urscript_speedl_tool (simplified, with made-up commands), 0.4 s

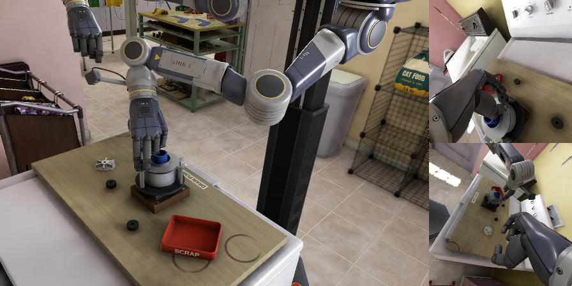R -311 294 927, 0 100 0, 53 0 -85, 16, tips 17 25 107, 17 68 108, 6 43 74, -10 40 66, -22 39 60. L -134 424 641, 0 100 -1, -30 1 95, 18, tips 14 -29 124, 24 -63 125, 7 -63 125, -10 -42 56, -22 -41 51. Base. Camera 567, 4 49 87, 100 -7 0

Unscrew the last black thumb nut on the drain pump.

right: speedl(in_tool([0.000, 0.000, 0.000, 0.00, 0.00, 0.00]), a=5)
right: rq_move(214)
right: set_thumb([0.000, 0.000, 0.000])
right: set_index([0.000, 0.000, 0.000])
right: set_middle([0.000, 0.000, 0.000])
right: set_ring([0.000, 0.000, 0.000])
right: set_little([0.000, 0.000, 0.000])
left: speedl(in_tool([0.002, 0.000, -0.001, 0.00, 0.00, 0.79]), a=5)
left: rq_move(200)
left: set_thumb([-0.006, 0.026, 0.006])
left: set_index([0.003, -0.014, 0.002])
left: set_middle([0.003, -0.015, 0.004])
left: set_ring([0.001, 0.000, -0.002])
left: set_little([0.000, 0.000, 0.000])
set_base([0.000, 0.000, 0.000])
